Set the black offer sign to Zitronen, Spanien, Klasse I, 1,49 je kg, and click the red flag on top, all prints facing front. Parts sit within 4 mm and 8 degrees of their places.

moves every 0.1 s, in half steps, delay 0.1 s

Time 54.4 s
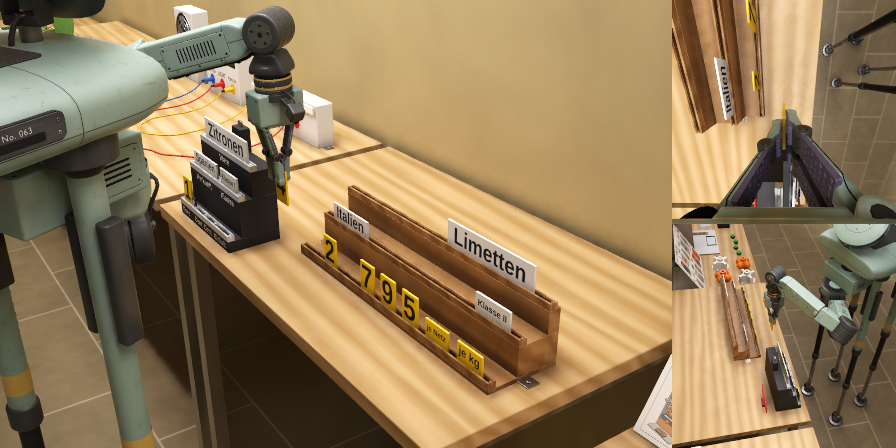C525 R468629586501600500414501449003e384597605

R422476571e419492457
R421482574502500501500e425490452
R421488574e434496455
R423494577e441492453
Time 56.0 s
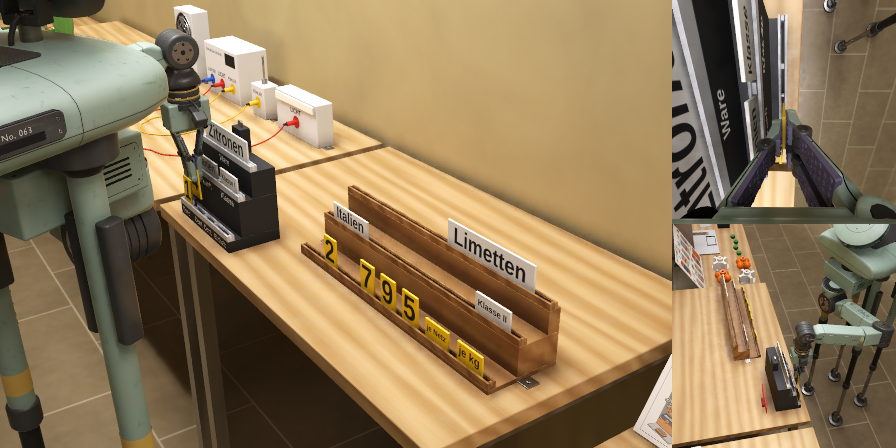C525 R423649637502600501414502449003e348608587

R502502501
hold
hold
R500510500
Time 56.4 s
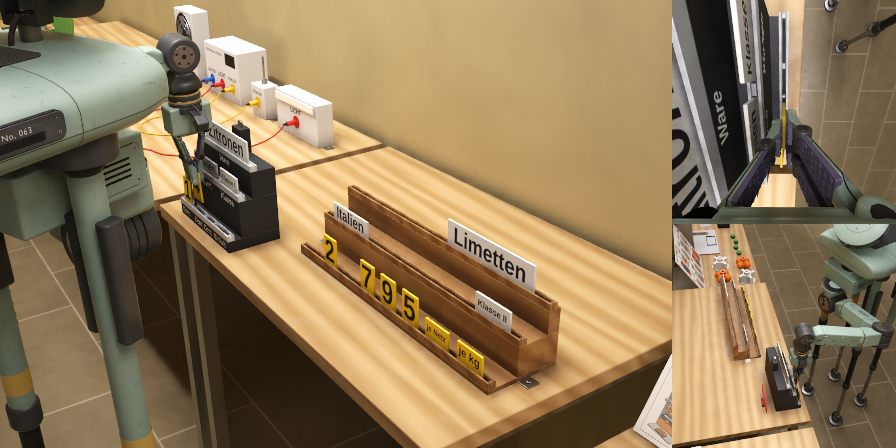C525 R423650637502600501414502449003e348608588

R502520501
R502526501
R500524500
R500522500
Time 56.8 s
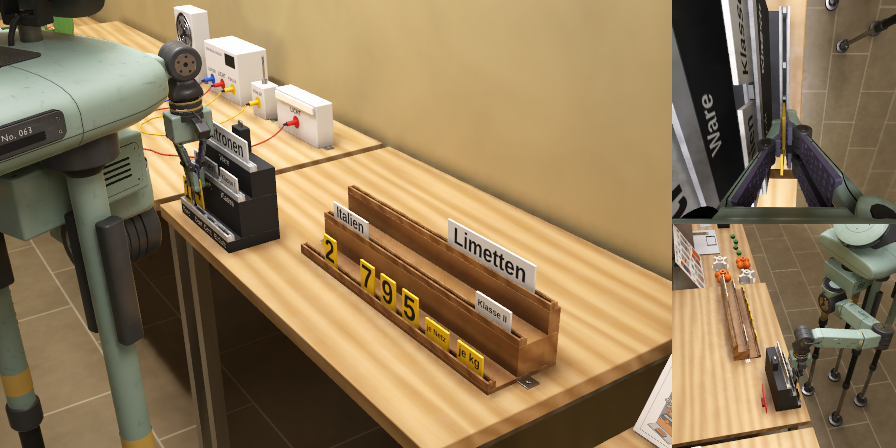C525 R423655637502600501414502449003e348610588

R500518500
R500516500
R500512500
R500508500
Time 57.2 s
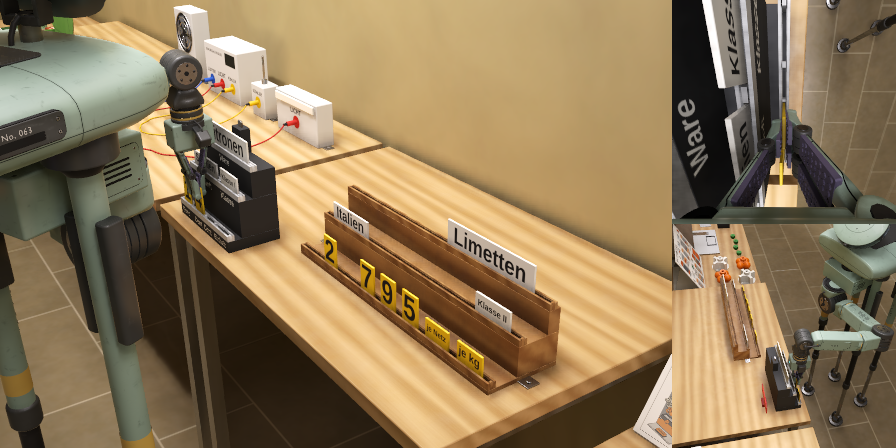C525 R423659637502600501414502449003e347612588

R500504500
hold
hold
R500500500498500501510
R500500500498500501503
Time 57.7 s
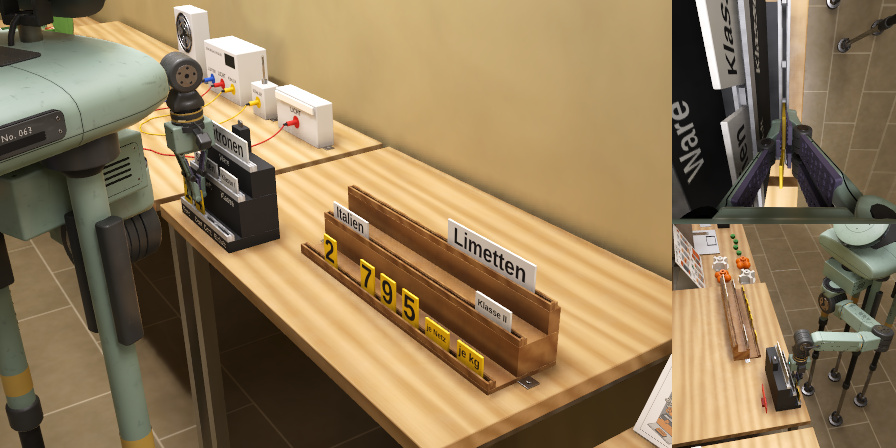C525 R423659637502600501414502449003e347613588

R500500500500500500500
hold
hold
hold
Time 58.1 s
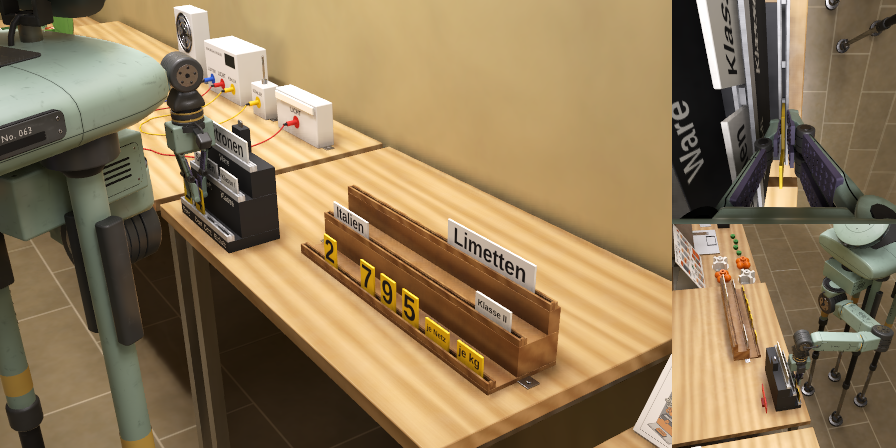C525 R423659637502600501414502449008e348613588

hold
R500490500
R500478500
R502464501
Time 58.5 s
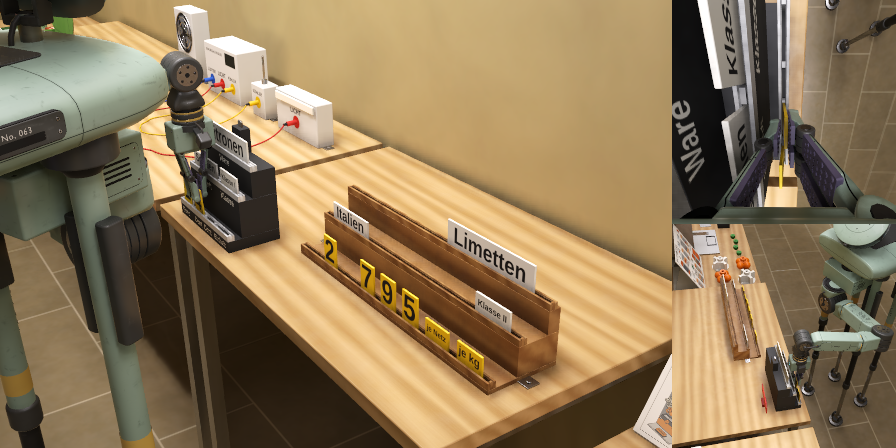C525 R423658637502600501414502449008e348612588

R501452498
R498440485
R501436469500500500516
R520436448
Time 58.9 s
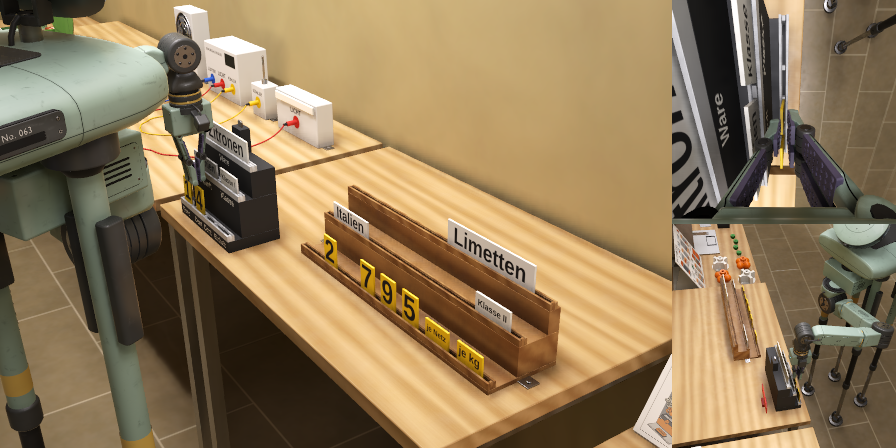C525 R423646635502600501414502449008e348605586

R542446429
R559458422
R568470420
R574480422e536460513
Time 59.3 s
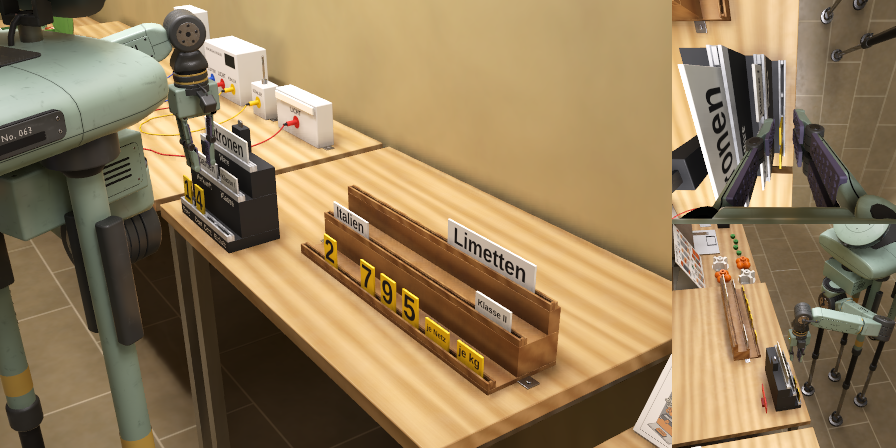C525 R431636622502600501414502449024e351599586

R576486423
R578490421
R579494424498500499500
R579498424e569490542
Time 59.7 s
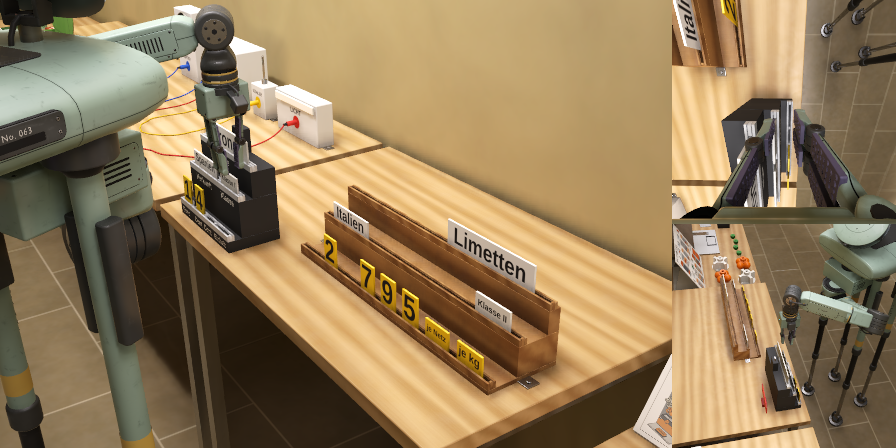C525 R447632605501600501414502449024e360591590

R579502426498500499500e575500548
R578504428e587506549
R578506428e592504542
R581510426e603508539
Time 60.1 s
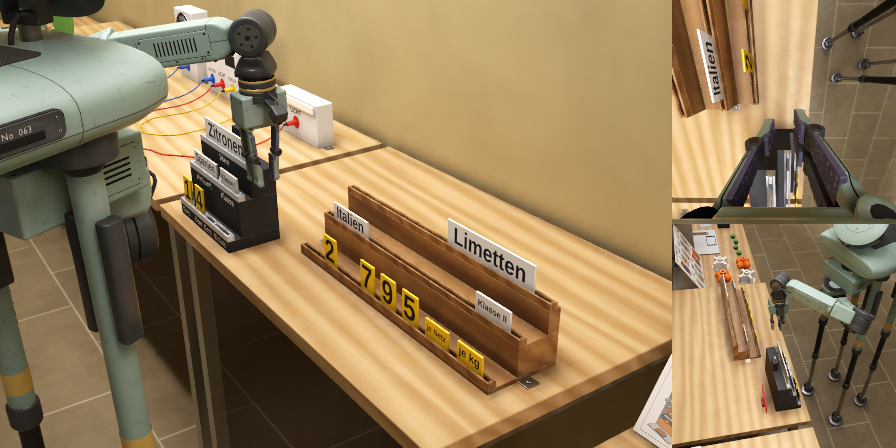C525 R465632588500600501414501449024e376589599

R581512426e605504532
R580514428498500499500e615512528
R580516428e612504515
R580520428e617508508
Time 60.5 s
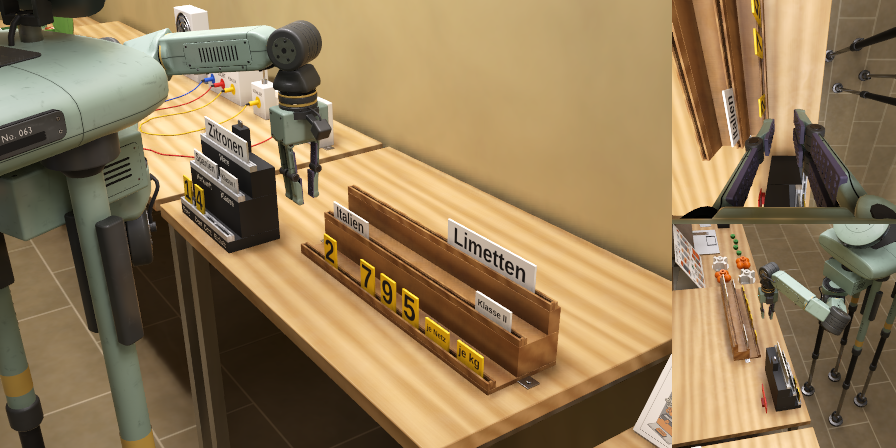C525 R482635572500600501414500449024e400590606

R578522429e616516502
R578530429e611512492
R574534435e605518486
R566536441e598532488
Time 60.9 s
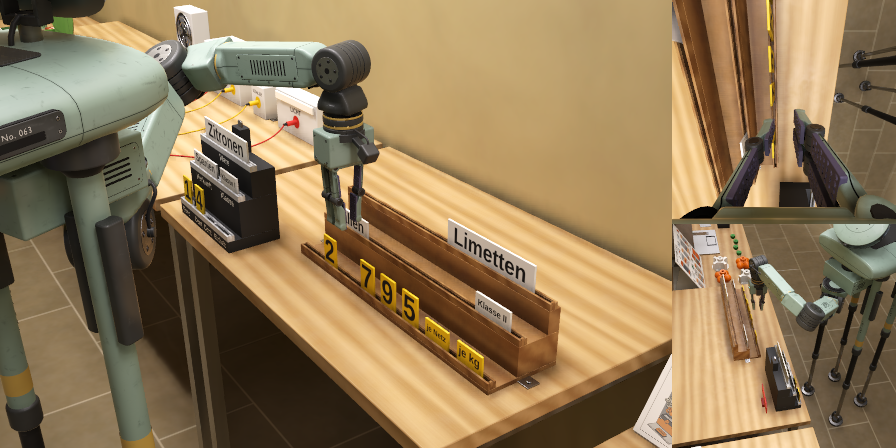C525 R500640556500600500414500449024e426592606

R557540448e582530485
R541542462
R526540476
R512530487
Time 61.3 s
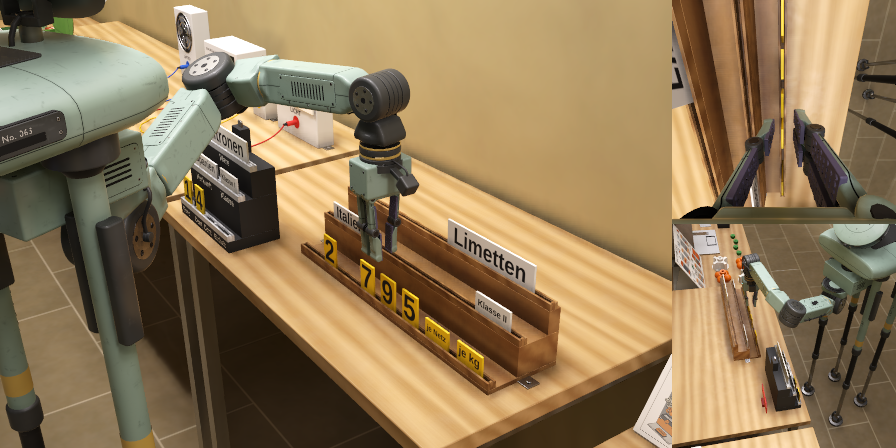C525 R512649545500600500414500449024e444597603

R504520495500500500500
hold
hold
R499500502
